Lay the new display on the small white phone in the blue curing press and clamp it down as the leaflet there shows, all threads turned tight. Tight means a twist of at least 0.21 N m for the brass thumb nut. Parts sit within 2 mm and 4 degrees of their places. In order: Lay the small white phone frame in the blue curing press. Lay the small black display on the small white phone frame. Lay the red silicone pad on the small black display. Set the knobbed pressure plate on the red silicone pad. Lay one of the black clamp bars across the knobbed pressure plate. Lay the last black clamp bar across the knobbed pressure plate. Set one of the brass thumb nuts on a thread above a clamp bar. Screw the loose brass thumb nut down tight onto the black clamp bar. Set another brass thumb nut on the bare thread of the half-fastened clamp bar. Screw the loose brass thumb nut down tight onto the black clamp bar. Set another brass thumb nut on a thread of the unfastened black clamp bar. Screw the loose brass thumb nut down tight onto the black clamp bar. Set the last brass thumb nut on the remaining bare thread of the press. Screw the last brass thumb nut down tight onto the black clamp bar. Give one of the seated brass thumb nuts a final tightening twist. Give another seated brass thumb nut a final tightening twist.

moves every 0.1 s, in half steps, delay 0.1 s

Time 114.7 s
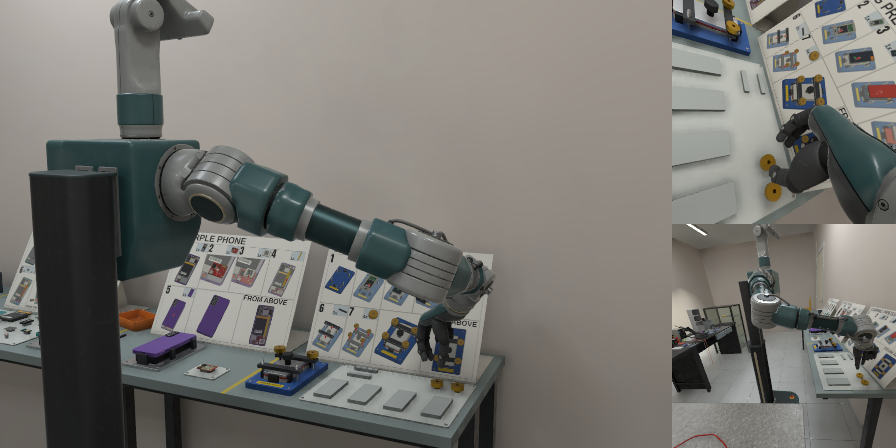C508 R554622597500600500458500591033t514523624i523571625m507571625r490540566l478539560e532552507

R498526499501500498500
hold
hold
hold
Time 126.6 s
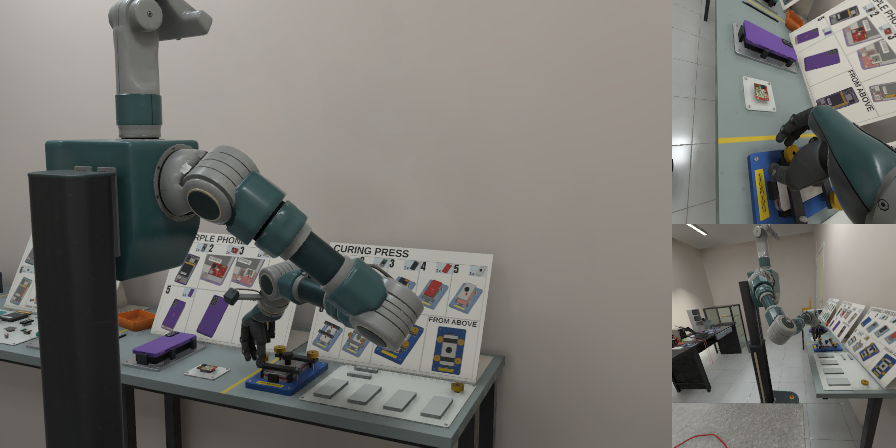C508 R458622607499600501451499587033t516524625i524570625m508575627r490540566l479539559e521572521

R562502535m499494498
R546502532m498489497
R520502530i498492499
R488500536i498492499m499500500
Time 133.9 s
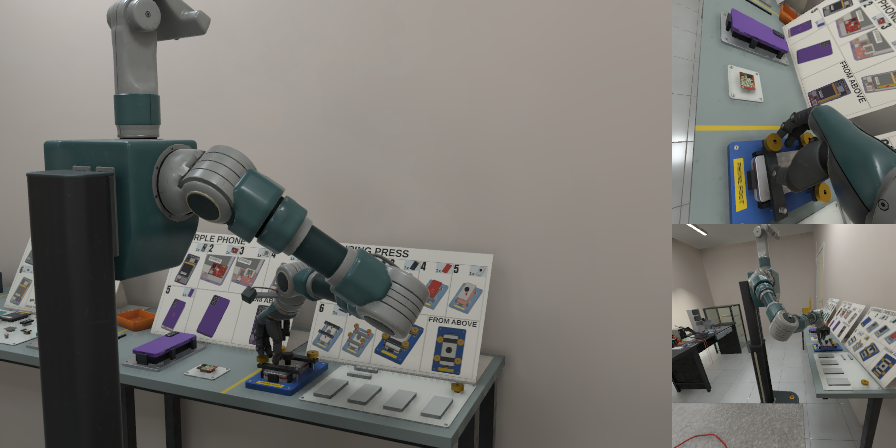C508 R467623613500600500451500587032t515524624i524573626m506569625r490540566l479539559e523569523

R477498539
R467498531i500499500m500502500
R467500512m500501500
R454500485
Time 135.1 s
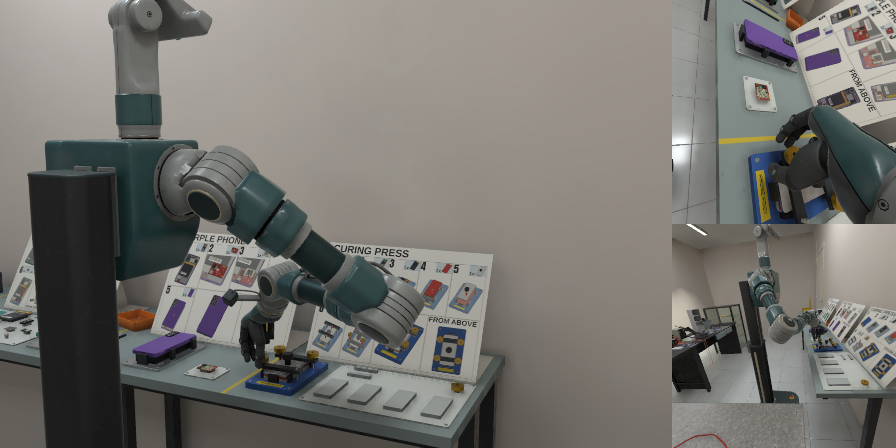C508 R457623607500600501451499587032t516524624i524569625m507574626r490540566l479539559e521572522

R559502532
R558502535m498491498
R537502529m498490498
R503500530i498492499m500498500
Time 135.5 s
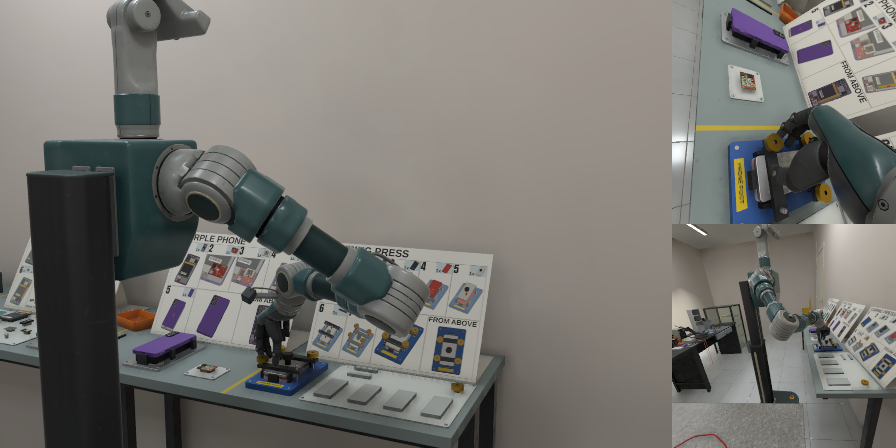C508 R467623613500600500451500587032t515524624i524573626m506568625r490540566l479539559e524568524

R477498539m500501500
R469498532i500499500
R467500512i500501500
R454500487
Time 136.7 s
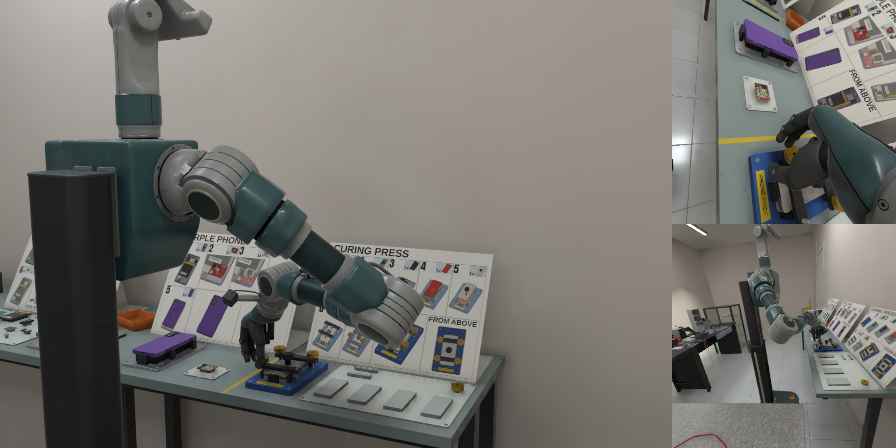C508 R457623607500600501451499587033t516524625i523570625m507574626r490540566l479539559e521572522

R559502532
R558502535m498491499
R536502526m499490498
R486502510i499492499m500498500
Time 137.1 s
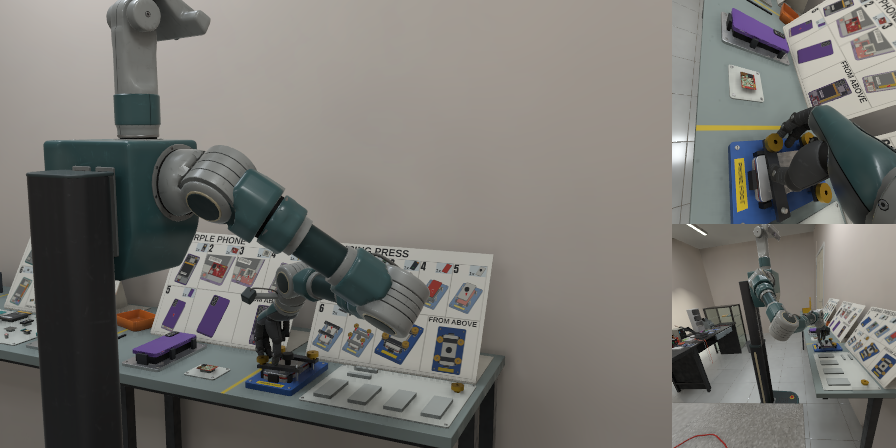C508 R467623613500600500451500587032t516524625i524573626m506569625r490540566l479539559e524568523

R449500501i500495499m500501500
R451500497i500498500
hold
R494500498i500501500
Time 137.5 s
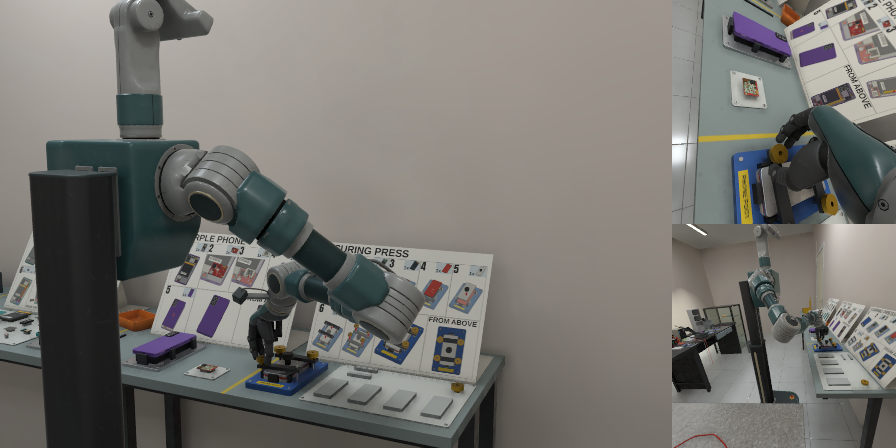C508 R460623613500600500451500587030t515524625i524569625m506569625r490540566l479539559e521572526

Ri500501500
hold
hold
hold
R496500501
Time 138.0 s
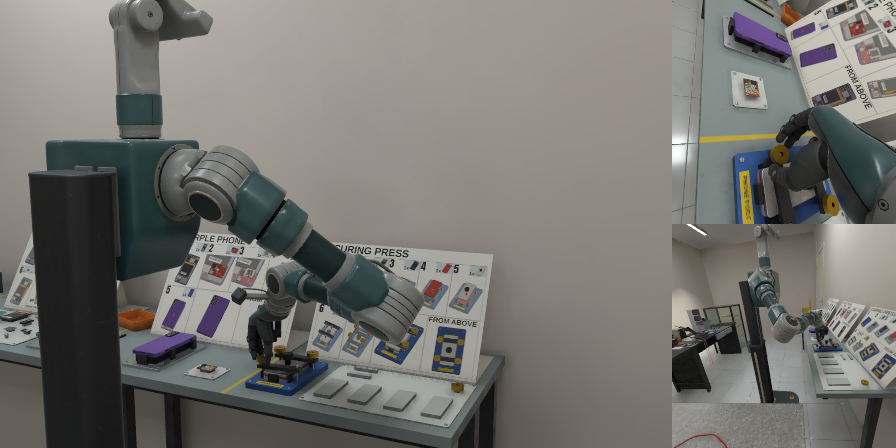C508 R460623613500600500451500587031t515524625i524570625m506569625r490540566l479539559e521572526

hold
hold
hold
R498490499500498500500t500498500i500502500m500502500
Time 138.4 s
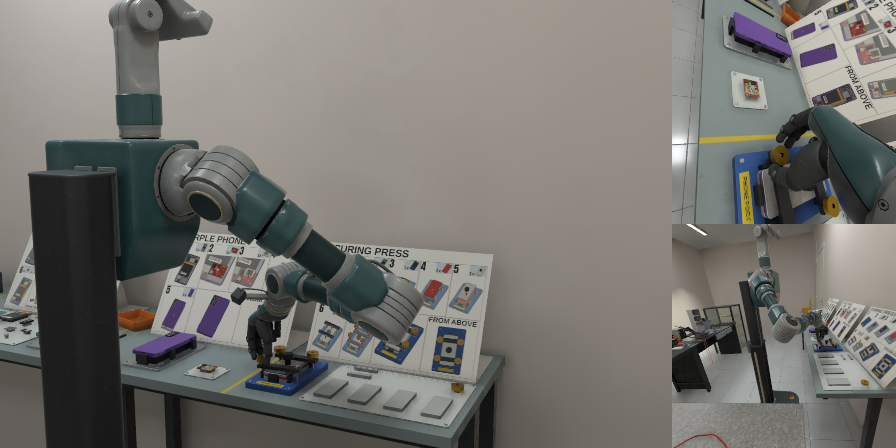C508 R460623613500600500451500587031t515524625i524570625m506569625r490540566l479539559e521572526

R501478498500496500500e513482504
R518464495500494500500
R541458490500490500500m500501500
R572470485500486500500
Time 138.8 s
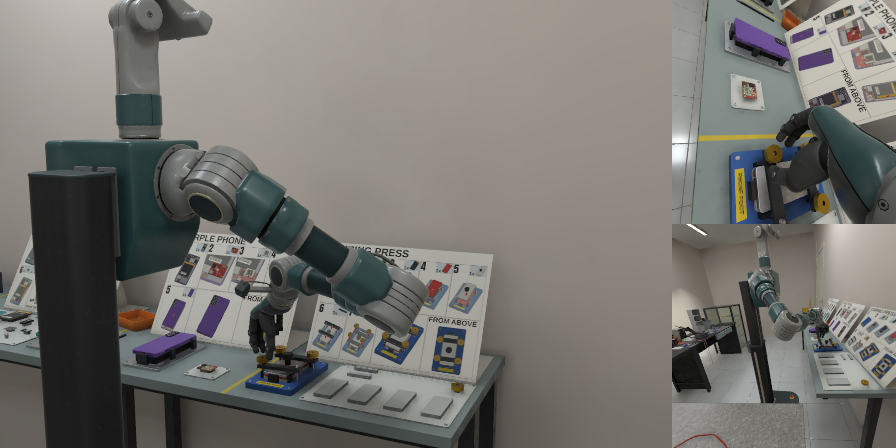C508 R464617612500600500448500585035t515522625i524572625m506571625r490540566l479539559e525566525

R595488480500484500500
R608500478500482500500
R610500479500482500500
R610500479498482499500
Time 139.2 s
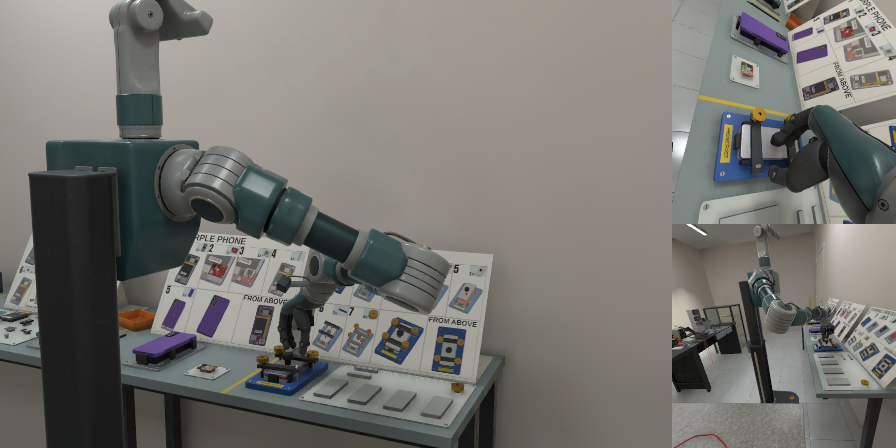C508 R485616608500600501438499578035t515522625i524572625m506572625r490540566l479539559e531555516

R608500478498482499500
R608500478500482500500
R608500478500482500500
R608500478501482498500
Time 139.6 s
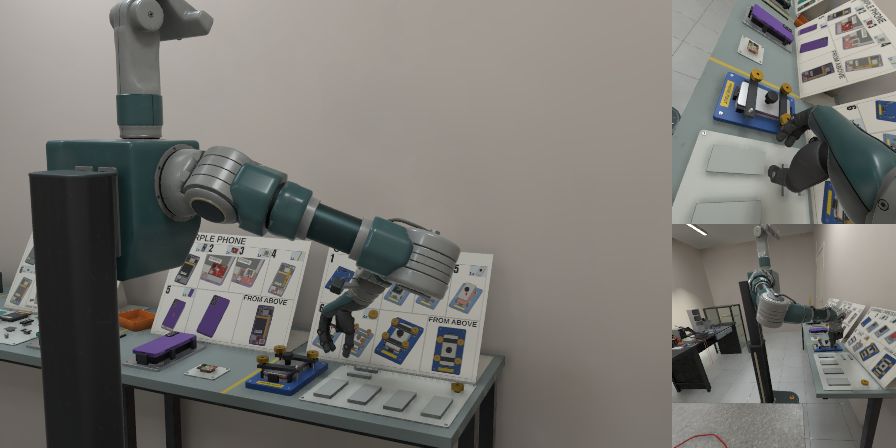C508 R507616604500600500429499570035t515522625i524572625m506572625r490540566l479539559e533549510

R608500478499482497500
R609500476498482499500
R608500478500482500500
R608500478501482498500
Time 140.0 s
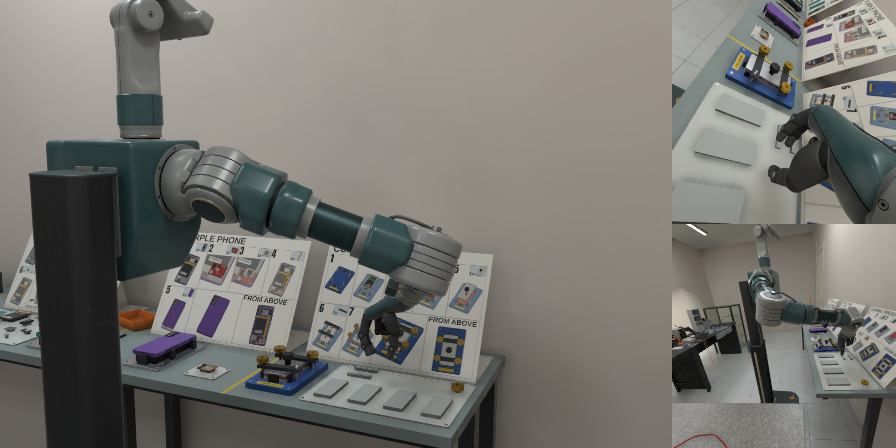C508 R530616599499600500420499561035t515522625i524572625m506572625r490540566l479539559e534549511

R610498479499482497500e503498537
R610498479499482497500e503498549
R608500478498482499500e500502565
R601508480498482499500e495506580
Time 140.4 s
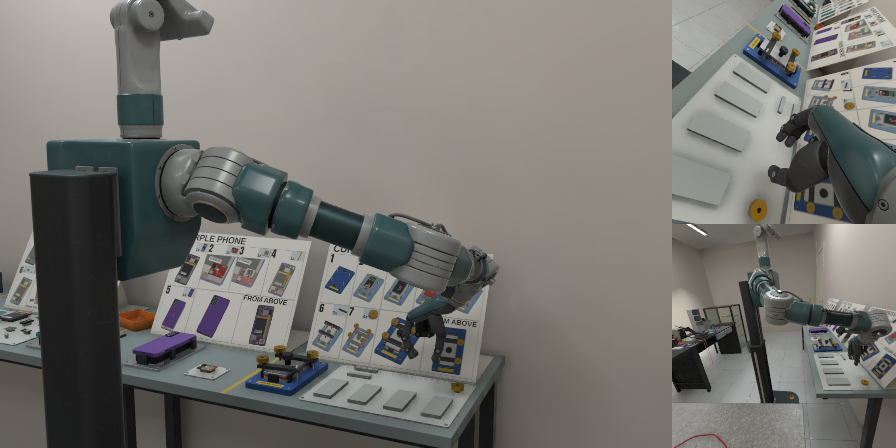C508 R553616595500600501413499550035t515522625i524572625m506572625r490540566l479539559e534549519

R590516483499484497500e491506594
R559536487499488497500e484510589
R528550492
R506548496
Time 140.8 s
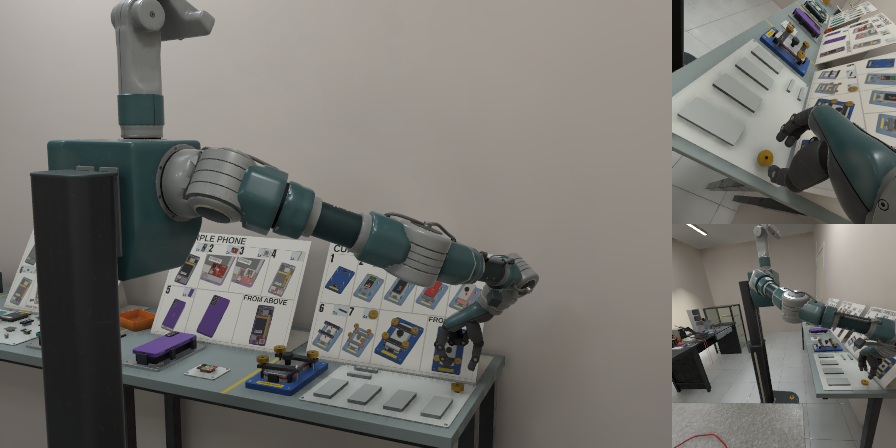C508 R566622593499600501410499543035t515522625i524572625m506572625r490540566l479539559e531551535

R497532497
R495516496
hold
hold
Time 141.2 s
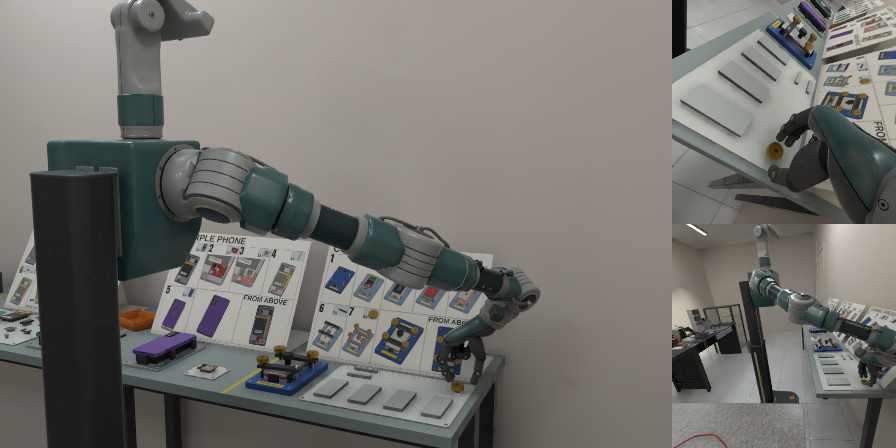C508 R567627593500600500410500543035t515522625i524572625m506572625r490540566l479539559e530552539

hold
hold
R494496498
hold
R493494496
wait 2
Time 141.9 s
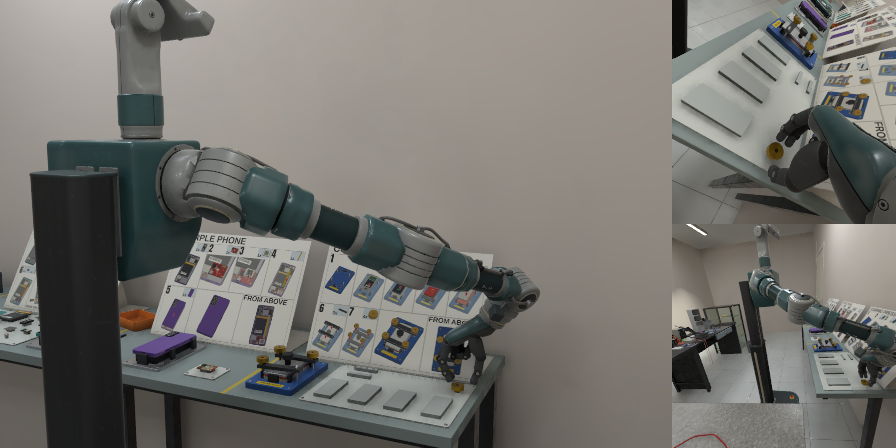C508 R567627592500600500410500543035t515522625i524572625m506572625r490540566l479539559e530552538

hold
R491502503
R488506505
R486512506
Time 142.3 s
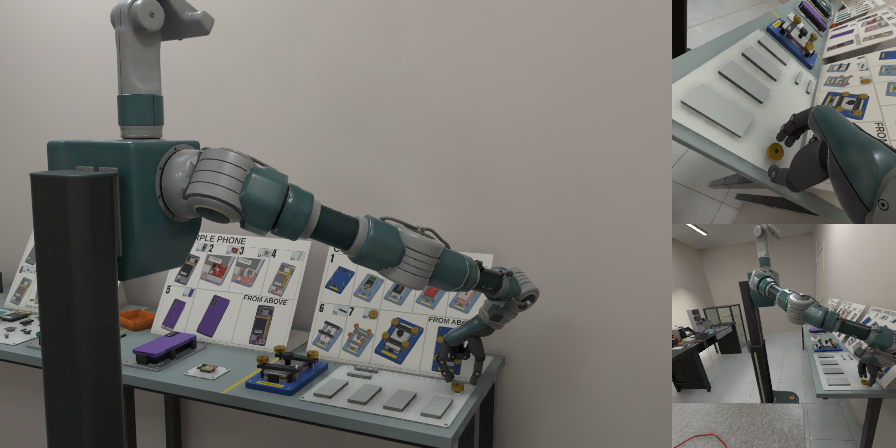C508 R566628593500600500410500543035t515522625i524572625m506572625r490540566l479539559e530553539

R486514504
R489516503
R492512499
hold
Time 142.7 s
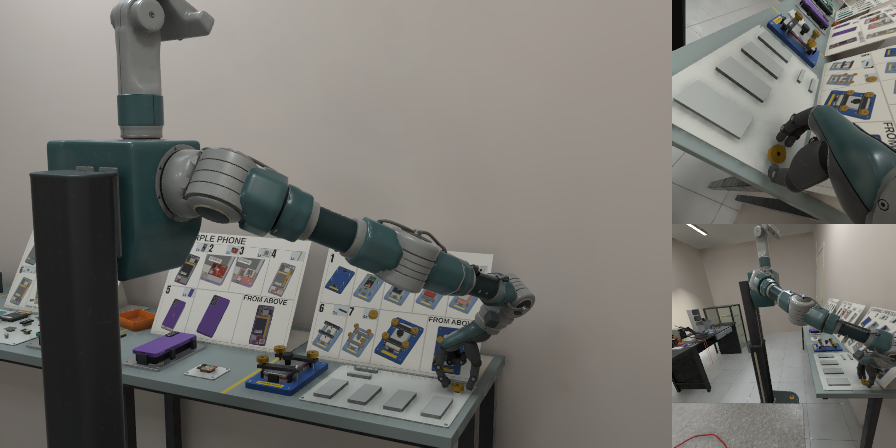C508 R565631594500600500410500543035t515522625i524572625m506572625r490540566l479539559e528554541

hold
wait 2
R494498498t500504500i500497500m500497500
Rt500506500i500495500m500495500
Rm500495500
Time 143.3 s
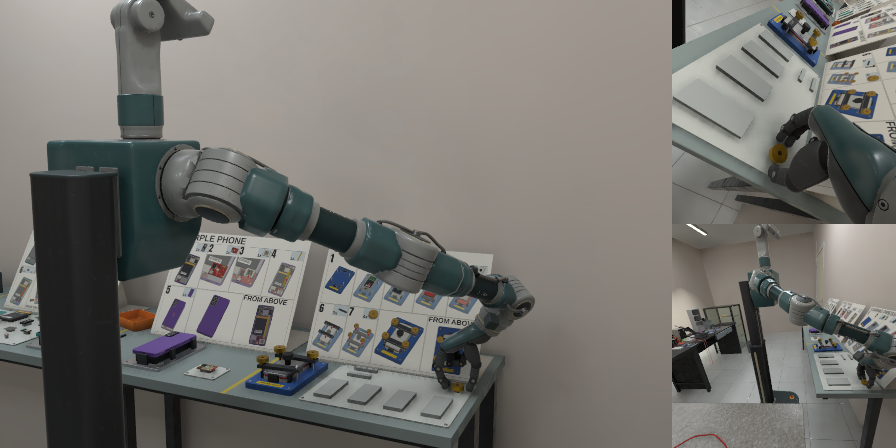C508 R565632594500600500410500543032t515524625i524570625m506570625r490540566l479539559e528554541

Rt500505500i500495500m500495500
Rt500505500i500495500m500495500
Rt499500500i500498500m500495500
Ri500501500m500495500
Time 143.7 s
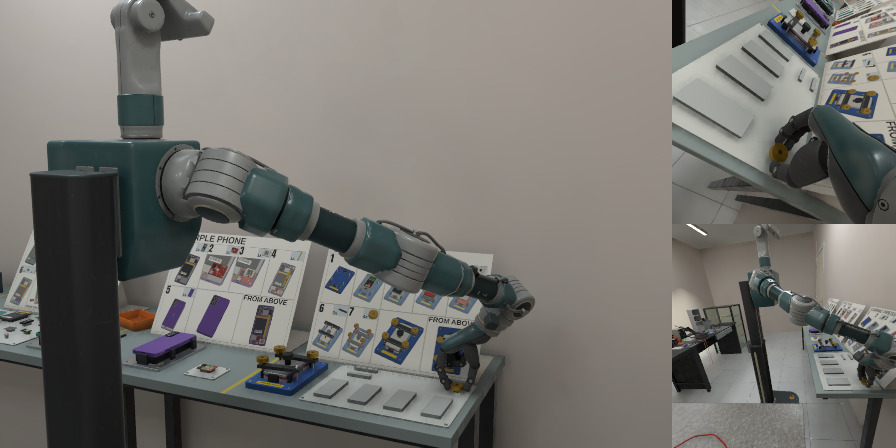C508 R565631594500600500410500543022t515528625i524566626m506564626r490540566l479539559e528554541

Rt500507498i500497499m500498499
Rt501516496i499493498m500497498r500500498l500500498
Rt502517495i499492498m500497497r500500497
R494494498t502514496m500495498l501500497
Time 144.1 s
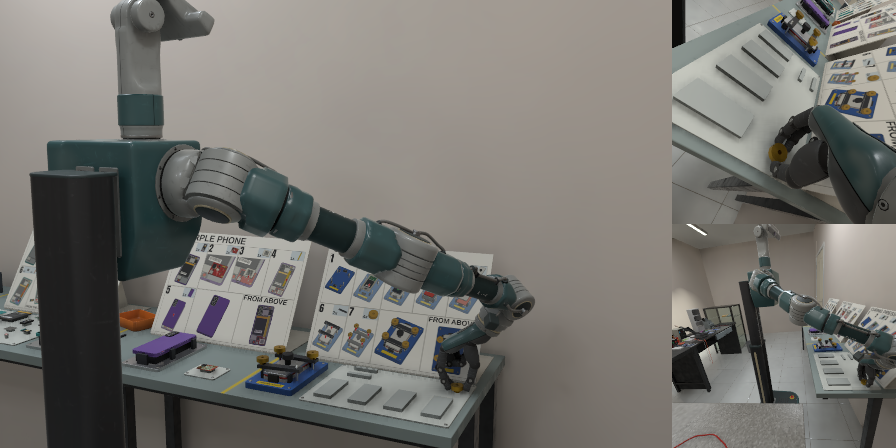C508 R565632594500600500410500543019t515530624i524565625m506563625r490540564l479539558e528554541

R494486498r500500497
R494472498500498500500i499491498r500500497l501501498
R495450496500496500500l500500498
R490430497500494500500t501514496r500500497l500500498
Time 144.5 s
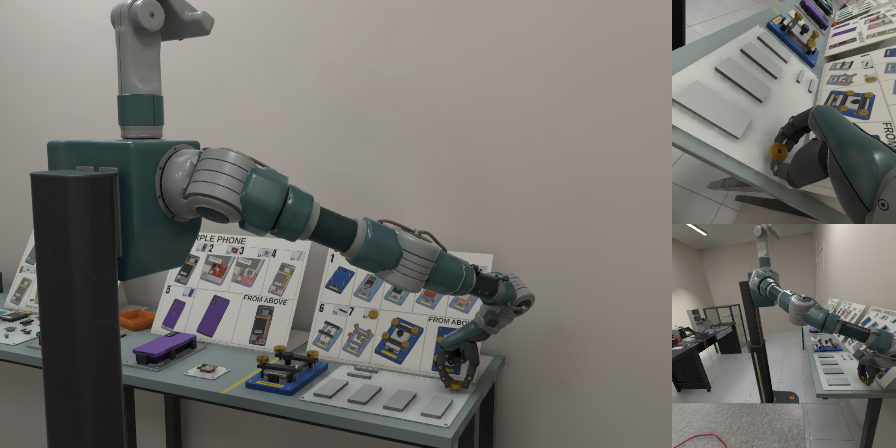C508 R565628594500600500409500542019t515531624i524566626m506563625r490540561l479540555e530553538

R470426501500486500500i498491497m500494497l500500498
R442436504500478500500t502514496r500501497l500501498e516476457
R411462509500470500500t502515495i498490497l500501498
R391484511500464500500t502518495i498489497m499493498l500501498
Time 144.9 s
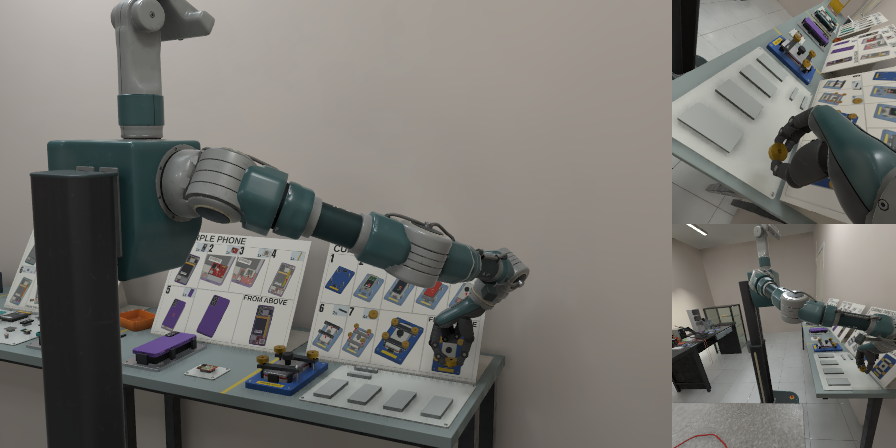C508 R558615595501600500405501531018t515530624i524565625m506562624r490541558l479540553e534548527

R380500514499460502500t502518494r500501499
R380500514499460502500l500501499
R380500514501460503500r499501499
R382498513501460503500e495508515
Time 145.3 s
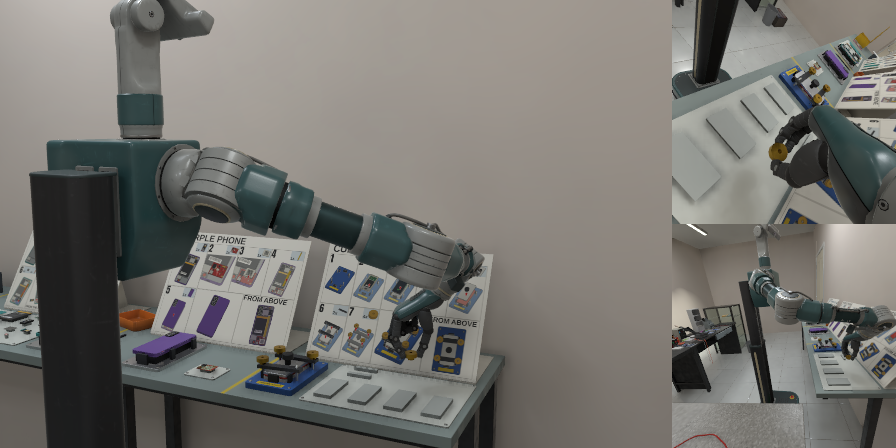C508 R535614597501600500400501504018t515531624i523565626m505562625r490542557l478542551e533551526

R381498512499460502500
R382498514500460500500
R380500514500460500500
R382498514499460502500
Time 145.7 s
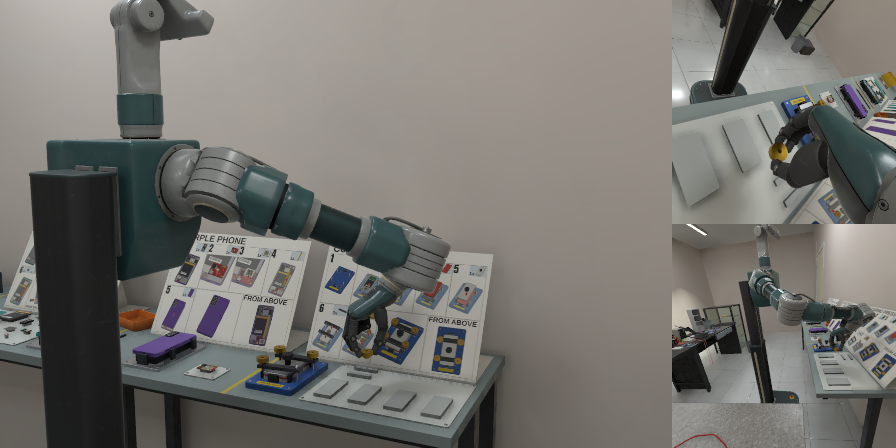C508 R511615600501600500403501476018t515531624i523566626m505562625r490542556l478542551e531553532

R382498513499460502500
R384500513500460500500e477516558
R398504511500464500500
R415512508500470500500
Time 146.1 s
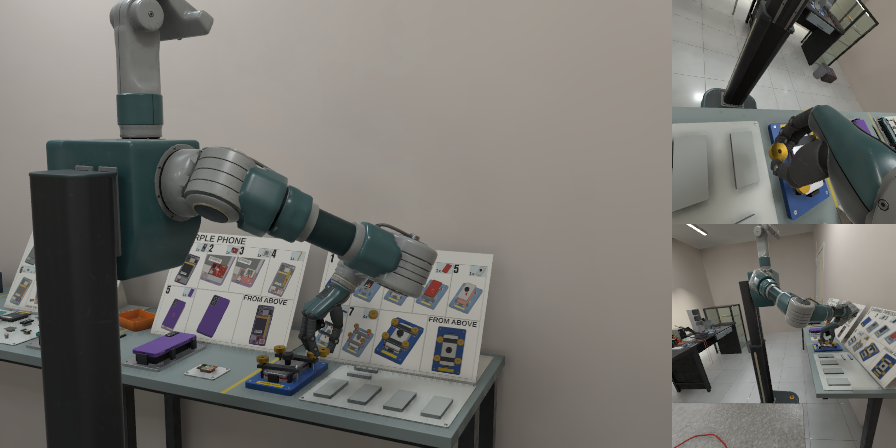C508 R488615603501600500413501450018t515531624i523566626m505562625r490542556l478542551e526557543

R448520504499482502500
R475522500
R494514498
hold
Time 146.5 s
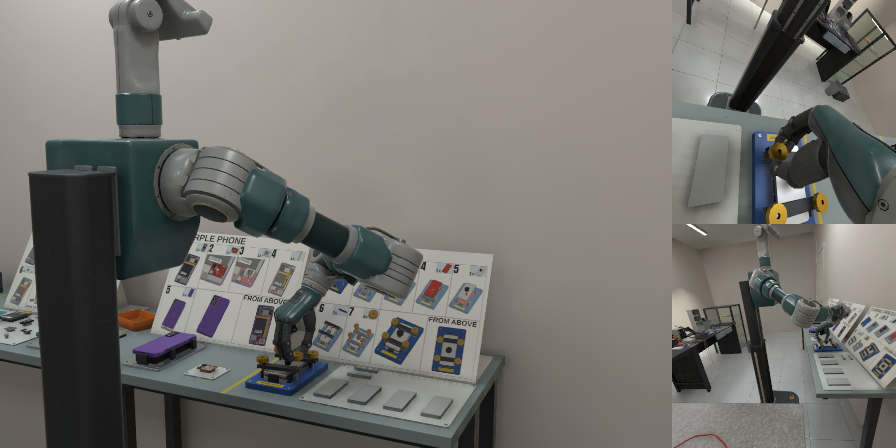C508 R479619604500600500419500441018t515531624i523566626m505562625r490542556l478542551e523560547

hold
hold
hold
R497500501
R499500502
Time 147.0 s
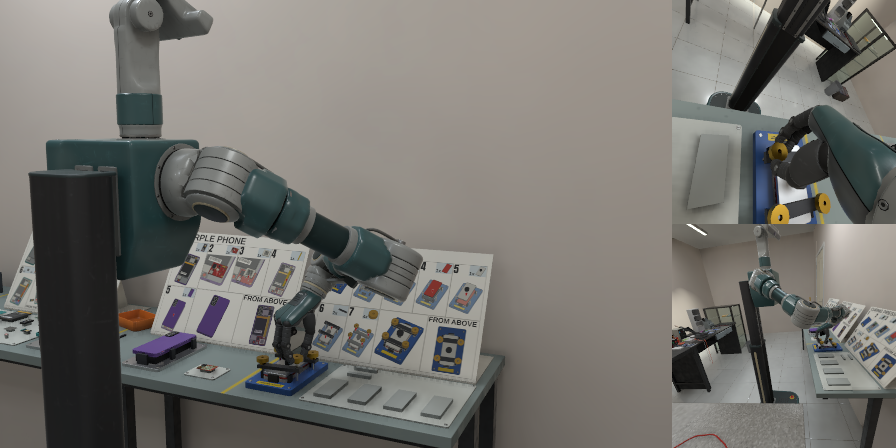C508 R479619604500600500419500441018t515531624i523566626m505562625r490542556l478542551e523560547

hold
hold
R498500499t501517495i499488496m500493497r500501500
hold
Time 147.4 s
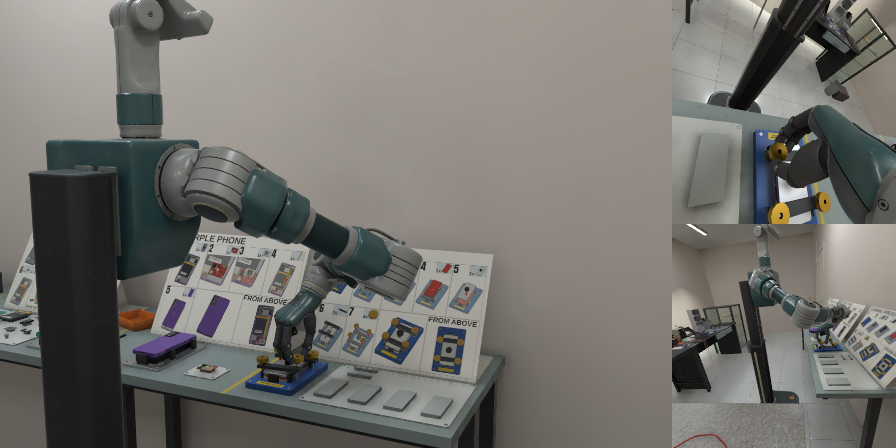C508 R479619604500600500419500441018t515531624i524565626m505562625r490542556l478542551e523560547

hold
R496504501501500498500
R494510500
R494512500
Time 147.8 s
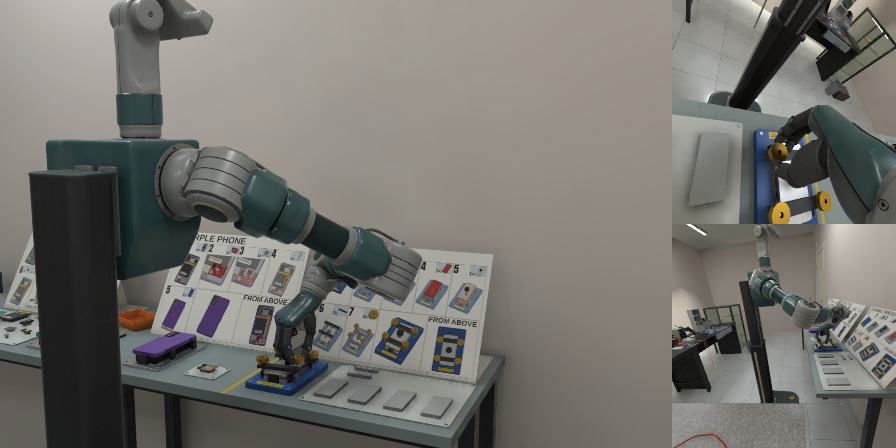C508 R479620604500600500419500441018t515530624i524565625m506562625r490543556l478542551e523561547

R496512499
hold
hold
hold
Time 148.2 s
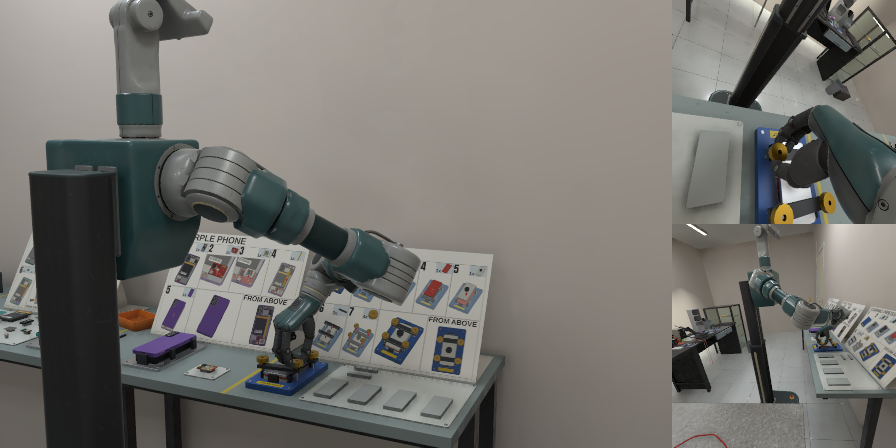C508 R479622604500600500419500441020t514529625i524565626m506562625r490543556l478542551e522561547

Rt501509498i499494499m500497499
Rt500499500i500499500m500499500
Ri500501500m500501500
Rt500499500i500501500m500502500
Rt500499500i500502500m500502500
Rt500497500i500503500m500503500
R498500499t500495500i500505500m500506500r500499502l501498502
Rm500505500r500498506l501498503
Rt501498500i499500500l501498506
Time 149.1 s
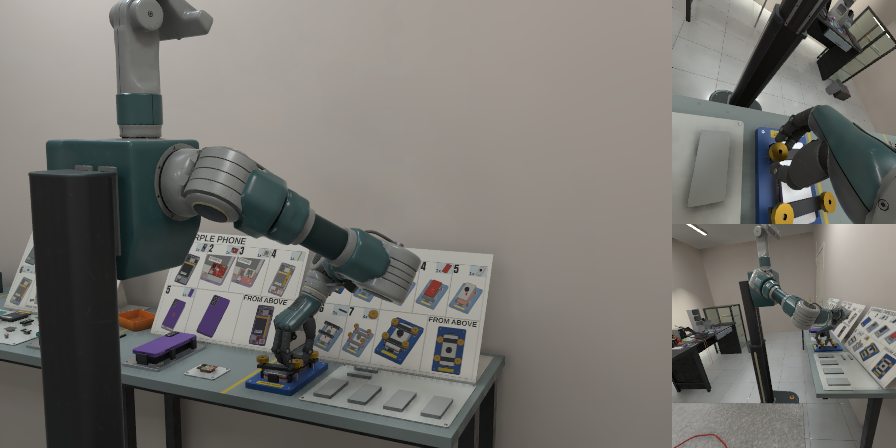C508 R479622604500600500419500441030t514525625i525570626m506568625r490542557l478541552e522561547

Rm501501500
R509498490r500500502l500499503
R533496477r500500502l500500502
R539496477r500500502l500500502
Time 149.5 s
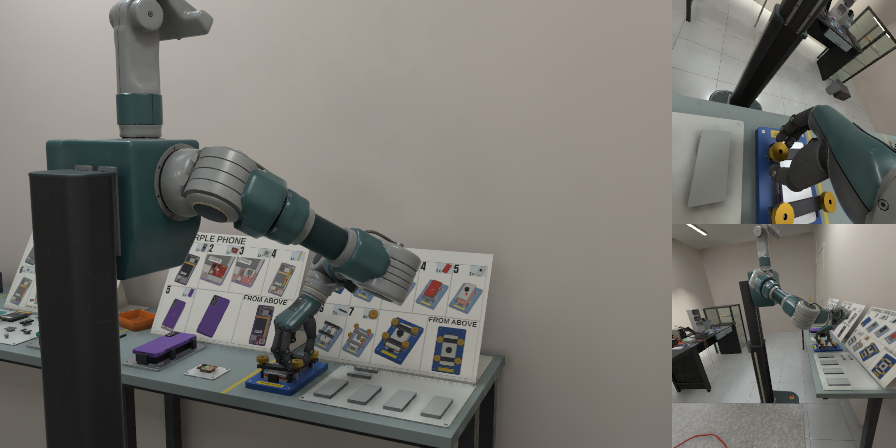C508 R481622603501600500419500441032t515524625i524569626m506570625r490541563l479539557e524561545

R525498495m500497499r500500502
R496500526m500496499r500500502
R468500553m499495499
R456498559
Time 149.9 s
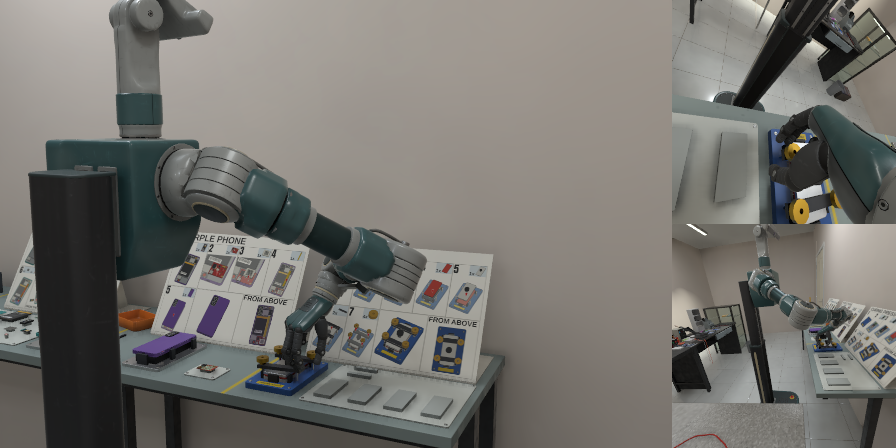C508 R484622603500600499419500441035t515524625i524569626m509578627r490541565l478539559e522561548

R462500545m497486497
R467500517i498491499e495498515
R463500486i499491498m501500500
R464498467i500497499m501503501
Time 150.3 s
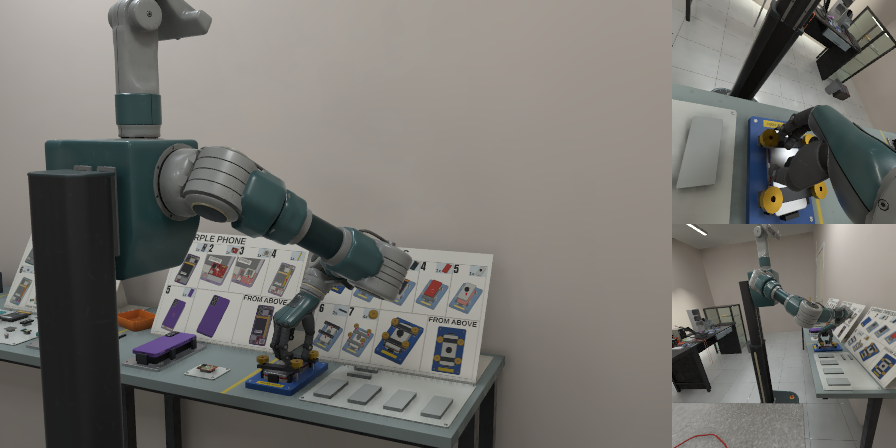C508 R477622610501600500419500441030t515524625i524570626m506566624r490541566l478539559e520561553

R478498465i500501500
R501498465
R524500451
R536500448
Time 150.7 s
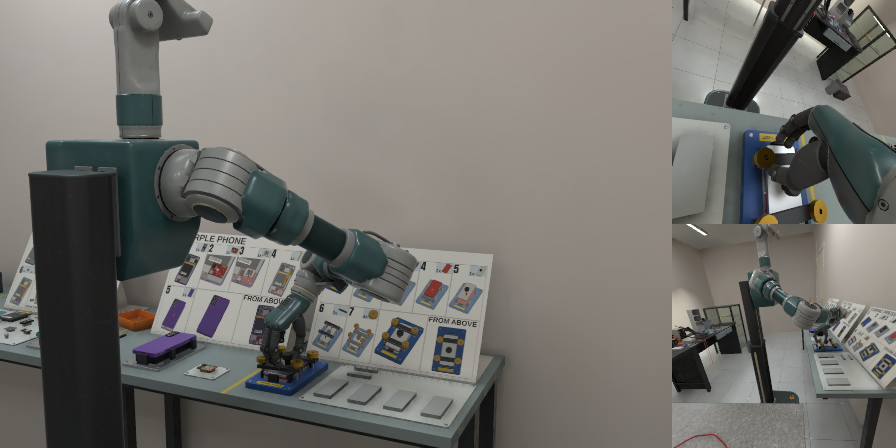C508 R474621603501600501419501441032t510522624i524570625m507569625r490541566l478539559e523562546

R534500459t509504500
R529500482t511510499
R534500513t504506499
R532500531t500501500
